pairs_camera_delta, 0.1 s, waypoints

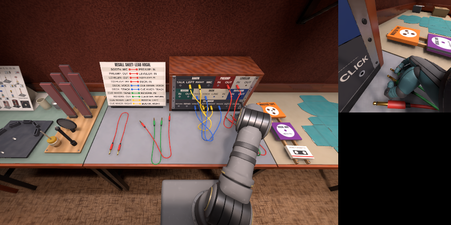R 484 20 912, -21 9 97, 97 12 20, 15, tips 14 18 90, 15 55 90, 5 36 62. Base. Head 0 49. Camera 709, 0 -66 -75

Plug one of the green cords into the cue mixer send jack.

position x=+24 y=+0 z=-9 rotation rx=+0.0 ry=-0.1 rz=+0.1 grip=-4 thumb thumb_x=+0 thumb_y=+3 thumb_z=+0 index index_x=-1 index_y=+3 index_z=+1 middle middle_x=+0 middle_y=+1 middle_z=+0 | base forward=-1 left=+0 turn_left=+0.0 | head pan=+0.3 tilt=+0.0
